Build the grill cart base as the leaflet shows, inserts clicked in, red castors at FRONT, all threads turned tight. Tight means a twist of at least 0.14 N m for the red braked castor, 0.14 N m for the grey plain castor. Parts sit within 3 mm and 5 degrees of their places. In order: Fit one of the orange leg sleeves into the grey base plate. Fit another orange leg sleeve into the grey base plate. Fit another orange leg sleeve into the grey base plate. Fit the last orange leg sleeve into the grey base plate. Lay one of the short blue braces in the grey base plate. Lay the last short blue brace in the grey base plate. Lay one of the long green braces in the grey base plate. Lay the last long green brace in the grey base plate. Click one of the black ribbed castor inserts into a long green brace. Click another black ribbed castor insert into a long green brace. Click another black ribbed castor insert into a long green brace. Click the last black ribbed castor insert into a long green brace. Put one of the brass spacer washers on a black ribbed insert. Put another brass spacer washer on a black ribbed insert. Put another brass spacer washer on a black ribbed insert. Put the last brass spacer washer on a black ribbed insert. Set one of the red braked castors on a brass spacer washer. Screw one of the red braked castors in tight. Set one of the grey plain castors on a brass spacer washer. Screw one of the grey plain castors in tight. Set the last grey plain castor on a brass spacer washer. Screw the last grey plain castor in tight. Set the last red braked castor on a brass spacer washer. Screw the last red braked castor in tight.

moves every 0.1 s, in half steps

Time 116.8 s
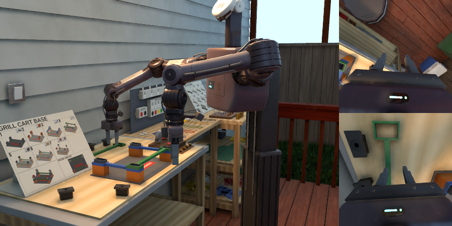C510 R419629730501600499593499463040e485524738 L503594542500600500508500400052e571505518

R493512514
R498504506
hold
hold
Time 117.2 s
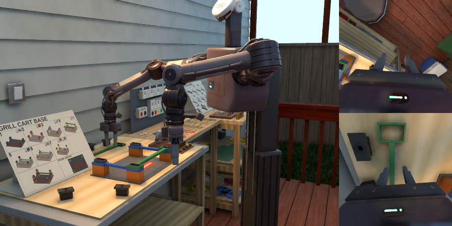C510 R418632732501600500593499463040e484526736 L504594542500600500508500400052e571505518

hold
R502498500
hold
R500494504500506502500
R495490510500514502500
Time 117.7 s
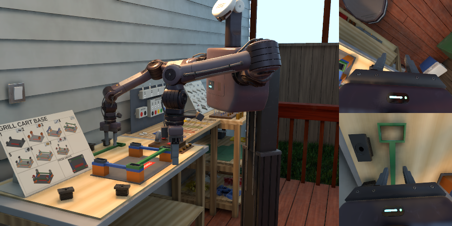C510 R417631733500600500592500460040e484526736 L504594542500600500508500400052e571505518

R495494510500514500500
R498502506502510500500
R500502502502506500500
R502500502500504500500
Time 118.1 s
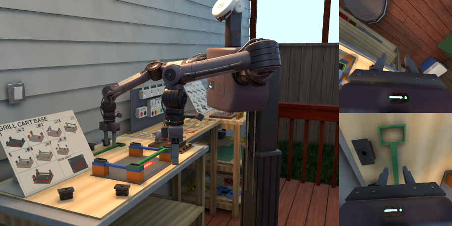C510 R416631734500600500589500454040e483527735 L503594542500600500508500400052e571505518

hold
hold
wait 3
R504496498
hold
